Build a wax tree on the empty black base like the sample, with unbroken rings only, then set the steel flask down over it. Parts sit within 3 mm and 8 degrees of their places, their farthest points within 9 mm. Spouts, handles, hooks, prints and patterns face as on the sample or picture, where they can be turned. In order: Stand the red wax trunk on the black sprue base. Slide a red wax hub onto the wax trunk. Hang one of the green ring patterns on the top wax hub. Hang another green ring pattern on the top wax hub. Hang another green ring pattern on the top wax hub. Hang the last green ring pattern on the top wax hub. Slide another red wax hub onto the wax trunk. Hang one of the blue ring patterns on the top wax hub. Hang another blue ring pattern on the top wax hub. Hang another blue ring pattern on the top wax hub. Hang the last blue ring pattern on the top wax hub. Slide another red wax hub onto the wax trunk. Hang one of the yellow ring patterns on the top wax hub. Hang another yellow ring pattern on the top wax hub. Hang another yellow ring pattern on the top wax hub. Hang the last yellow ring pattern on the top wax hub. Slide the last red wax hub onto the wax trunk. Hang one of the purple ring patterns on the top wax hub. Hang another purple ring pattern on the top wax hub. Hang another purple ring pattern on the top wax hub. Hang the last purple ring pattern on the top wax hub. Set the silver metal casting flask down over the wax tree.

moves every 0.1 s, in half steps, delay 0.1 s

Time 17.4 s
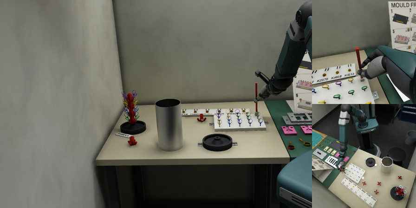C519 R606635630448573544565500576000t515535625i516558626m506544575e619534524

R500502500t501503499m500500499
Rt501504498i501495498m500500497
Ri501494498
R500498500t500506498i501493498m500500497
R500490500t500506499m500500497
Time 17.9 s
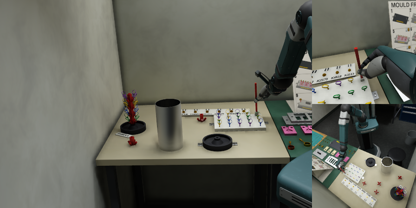C519 R607636630448573544565500576000t515537624i516555625m506544571e619534524

R500478500
R498462501m500500497
R497448500t502503499
R493442495t501502499m500500498
R484446487500498500500
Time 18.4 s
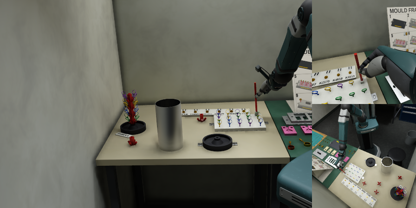C519 R607627630448573544565500576000t515541623i517553625m506544568e619529519

R466460466500494500500
R443476443500490500500
R419486423502484499500t500501500i502489497
R498500501500500500500m500500499 B500500500
hold
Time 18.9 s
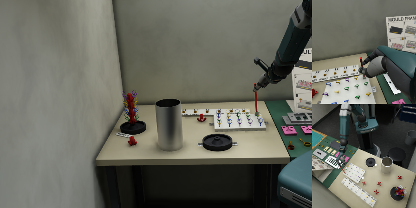C519 R598619618446573541560500580000t515542623i515563627m506544567e617523511

hold
hold
hold
R498488497
R499476496t501500500i500499499m500500501
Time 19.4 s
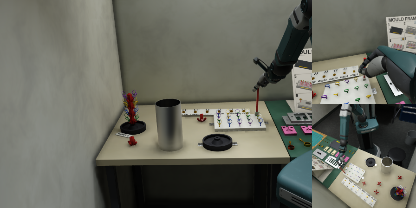C519 R602620624447573542563501578000t515541623i517553625m506544566e618524513

R495460494t500494500i499506500m500500502
R500456500t500489501i499511501m500498505
R513458513500502500500t500488501i499512501m500500507
R523468520500504500500t500492501
R527486525502504499500m500500502
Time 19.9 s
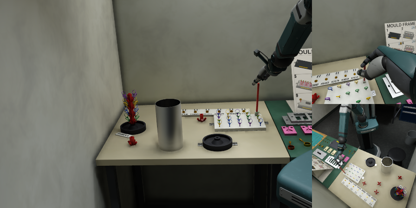C519 R604611625447573543564500577008t515530624i516563626m506543573e619521508

R526508523502504499500m500500501
R515532516
R505550506
R500558503
R500562503
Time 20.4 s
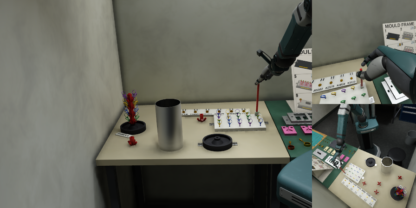C519 R608618629449573544565500576012t515528625i516566626m506543574e619526515

R500566503
R498564501
R498552501
R500540500
R500522500
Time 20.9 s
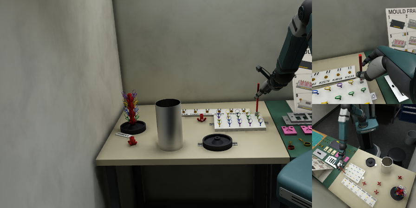C519 R607632629448573544565500576012t515528625i516566626m506543574e619532523

hold
hold
hold
R500502503t500504499i500496499
R498506504t500506499i500494499m500500497
R500506503t500502500i500499500m499500500
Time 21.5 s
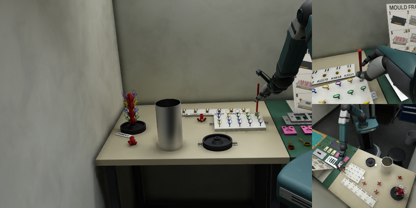C519 R607634630448573544565500576009t515529624i516564625m506543574e619533524

R500504500t500504499i500497499m500500499
R500502500t499500500i500499500m500500501
Rt500503499i500496499m500500499
Rt500502501i500498501m500500501
Ri500498501
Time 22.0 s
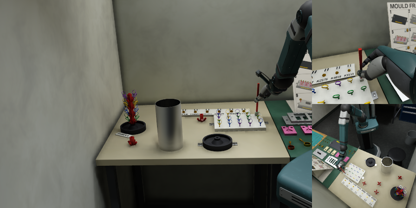C519 R607635630448573544565500576002t515534624i516559625m506543573e619534524

Rt500503501i500498501
Rt500505500i501495500
Rt500506500i501494500
Rt500502499i500497499
Rt501505498i501494498m500500499
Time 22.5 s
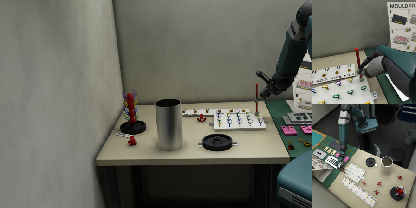C519 R607635630448573545565500576000t515537625i516557626m506543574e619534524

R500502500i501494497m500500497
Rt501507498i501494498
R498498501500500500500m500500497
R495494504t500503500i500498500m500500497
R495488504m500500497
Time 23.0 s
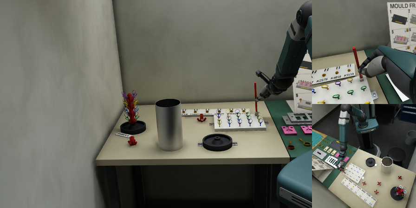C519 R607635630448573544565500576000t515540624i516554625m506543569e619534524

R497480502
R497482502t500502499
R497488502
hold
Ri501496498
